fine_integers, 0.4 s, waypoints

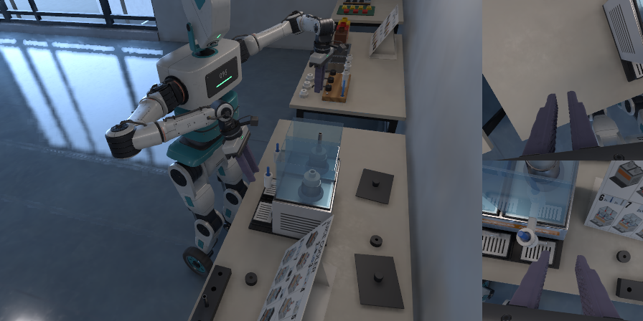R 421 -232 1023, 33 11 -94, 29 -96 0, 38. L 420 300 1100, 0 -1 -100, 0 -100 1, 16. Base. Camera 922 -961 1809, -47 62 -63, 83 56 -6
42133,-23186,102260,-30050,-4433,-5397,3838,42008,29969,109999,31357,-30,-52,1581,0,0,0

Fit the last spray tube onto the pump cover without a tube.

43283,-33193,100791,-30833,-729,-5443,3838,42008,29967,110002,31371,-30,-50,1581,22,1,1
